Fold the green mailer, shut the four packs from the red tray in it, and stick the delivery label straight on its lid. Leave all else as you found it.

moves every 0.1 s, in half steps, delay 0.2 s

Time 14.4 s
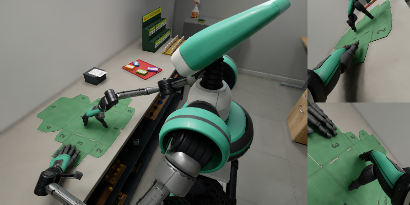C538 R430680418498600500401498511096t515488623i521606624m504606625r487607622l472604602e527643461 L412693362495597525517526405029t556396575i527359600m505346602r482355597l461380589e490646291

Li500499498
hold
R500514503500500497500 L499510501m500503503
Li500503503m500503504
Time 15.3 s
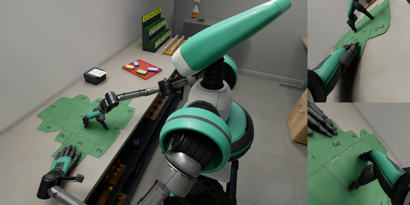C538 R430681417497600501401497511096t514488623i521606624m504608625r487607622l472604602e527643462 L413695361494596527517528405031t556396575i526356597m504345600r482354597l461380588e492647291

R560514473 L566508471496498498500i502499496e545484440
R566514471500498497500t504498500m500497501 L570506469i502500497m502505506
R567514472499498499500t505498500m500496501 L572506471i501501499r500501501
R567514472499496499500t505497499 L572506471497498497500i500501502m502506507
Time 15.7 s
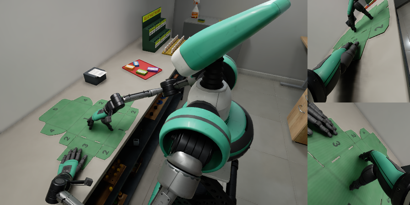C538 R441681413498600501400498509096t513490623i521606624m504609625r487607622l472604602e532646464 L424695356493596527518528406031t556396575i527356593m503345599r482354596l461380588e501645280

R567514472t505498500m500495501 L572506471i499502504r500502501
R567514469500498497500t506498500e527514511 L572506471m503507508r500502502
R566514471500498497500t505498500 L570508469496500498500i499502503m503507508r500502502
R566514471500498497500t505498500m500495501 L570508469494498497500i499501502m503507508
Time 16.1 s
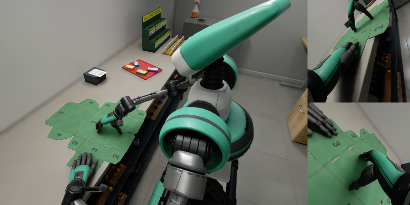C538 R453681407497600500400497507096t514488623i521606624m504608625r487607622l472604602e538649467 L438695351493596527520528406031t556396575i527356596m503345600r482355597l461379588e512639270

R564514472500498497500 L570508472496498496500r501502503
R557514476m500496501 L560508476m503508508r501503503
R544514483500498497500t504499500 L546508481494500497500i500501502r501502503
R526514489 L526508489m504508509
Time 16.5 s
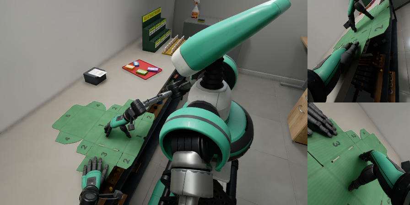C538 R465681402497600500400497506096t515487623i521606624m504606625r487607622l472604602e543651467 L451695345493596527522528407031t556396575i527356596m503345600r482355597l461379588e523634263

L511508495m504508509r501502502
Li500500501m504509509
Lm504509509
Rt503500500 L503502500m504509510
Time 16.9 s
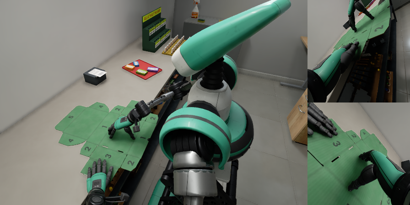C538 R468681400497600500400497505096t516487623i521606624m504606625r487607622l472604602e544652468 L454695344492596527523528407031t556396575i527355596m504345600r482355597l461379588e526633262

L500474500496504498500i500501502m504510510r501503503
L489446500497504500500i500501500r501503503
Rm501497502 L452454507503508503500i500498497m502507506r500499500e452484499
L409482515511510506500i500499499m498495495r499498498e419506519
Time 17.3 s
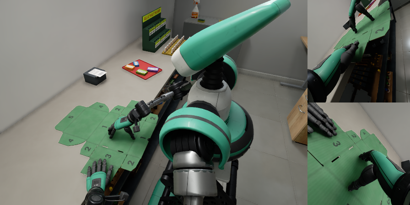C538 R468681400497600500400497505096t515487623i521606624m504606625r487607622l472604602e544652468 L454690344493596527522528406026t556396575i526357598m507354610r483358600l461379588e526631261

Rt503500500 L382504515515512507500m497492493r499498498
Rt503500500m501496501 L378510517517512509500i500501501m497493493
L378512519518512510500i500500499m498496496
L371510521518514513500i500500499
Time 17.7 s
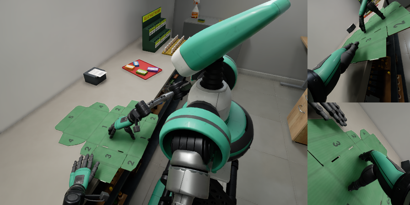C538 R468680400496600500400496505096t516487623i521606624m504606626r487607622l472604602e544652468 L433689347491593536513537408029t556396575i527356597m505348604r482356598l461379588e509638269

Rt502502501 L375514522518512513500m500499499
Rt502502500 L393524518515510510500i500500501
L428526511510506507500
L465514503
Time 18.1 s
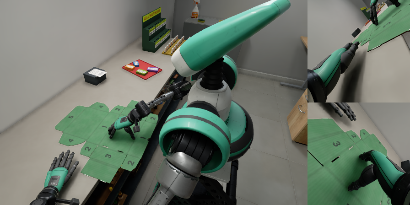C538 R468680400496600500400496505096t515487623i521606624m504606626r487607622l472604602e544652468 L409692351489586549501550413030t556396575i527356596m504347602r482355598l460379588e491647292

Rt504503501 Ll500501500
Rt504505502
Rt503506502 L499502499
Ll499496495
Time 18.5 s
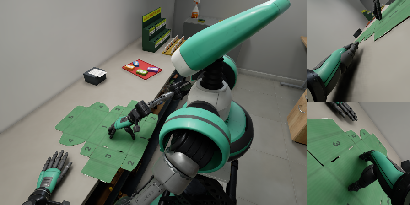C538 R468680400497600500400497505096t516487622i521606624m504607626r487607622l472604602e544652468 L405694352488585551499551414030t556396575i527356597m504347602r482355598l461381590e486646297

Rt503505501m501496500
Rt502504500
hold
hold
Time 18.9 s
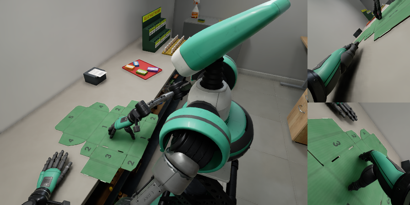C538 R469681400497600500400497505096t516488623i521606624m504607625r487607622l472604602e544652468 L405694352487585551500551414030t556396575i527356597m504347602r482355598l461379588e486647297

Rt504504502
Rt503505502m501494502
hold
Rt502505501m501494502
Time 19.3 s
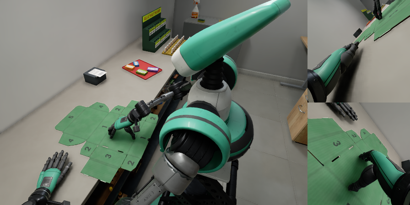C538 R468681400497600500400497505096t516488622i521606624m504607624r487607622l472604602e544652467 L405694352487585551500551414030t556396575i527356597m504347602r482355598l460379588e486647297

R503514500501500501500t502504501
R504510499505500509500
R507508499508500517500t502504500
R509508497511500526500
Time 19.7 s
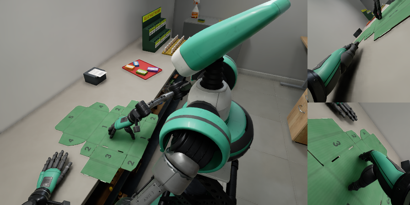C538 R468680400495600502400495505096t516488623i521606624m504606625r487607622l472604602e544652468 L405694352487585551500551414030t556396575i527356597m504347602r482355598l460379588e486647297

R509508497513500531500m500496501e520504509
R509508497513500531500t503503501
R507508499513500531500t502503501 L502500517500504500500
R507508499513500529500 L509498547501508501500
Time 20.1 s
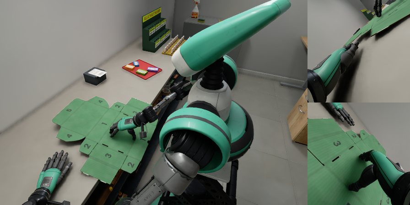C538 R470679400475596510403475504096t515488622i521606624m504605626r487607622l472604602e547653469 L405694352487585551500551414030t556396575i527356597m504347602r482355598l460379588e486647297

R506510500509500521500t502504501m500498500 L515496577501512501500
R501510501505500511500 L519496590501514501500e489506529
Rm500498500 L519496592503514503500e486504535
R497510503m500498500 L517496591503516503500e486504541
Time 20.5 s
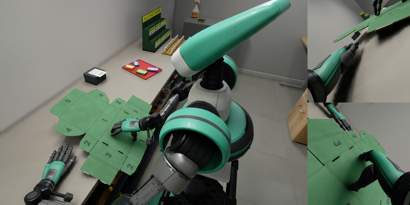C538 R470679400461591516408461501096t515489622i521606624m504605626r487607622l472604602e550654469 L408693365491585552493552415030t556396575i527356597m504347602r482355598l460379588e485648302

L519496592501516501500e483502549
Rm500499500 L517494594501518501500e480498555
L515490591501518501500
L513494584500518500500
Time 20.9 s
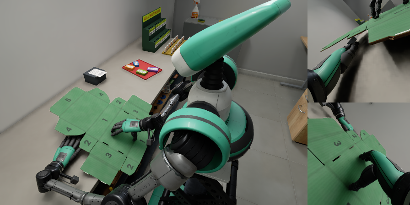C538 R470679399461591516408461501096t515489622i521606624m504605625r487607622l472604602e550654469 L412692385495584554482553417030t556396575i527356597m504347602r482355598l460379588e482648311

R496510504499500499500m500499501 L512480563500512503500
R496510504497500497500 L513458531500504508500
R494510506496500490500 L515456507
R493512504493502484500 L513476502497500497500
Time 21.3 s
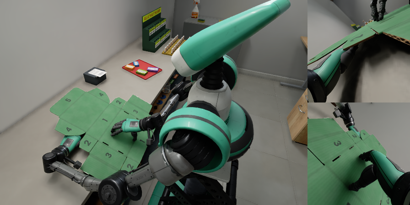C538 R470679400463591515408462501096t515489622i521606624m504605625r487607622l472604602e550654469 L415687398498584554473552419030t556396575i527356597m504347602r482355598l460379588e479647318

R490514507491502479500m500499501 L513500507495500491500
R490516507488502473500 L512508513493500487500
R490518507488500470500m501500501e483492500 L517512512493500487500
R490520507490500469500m501500501e480490499 L518512510493500487500
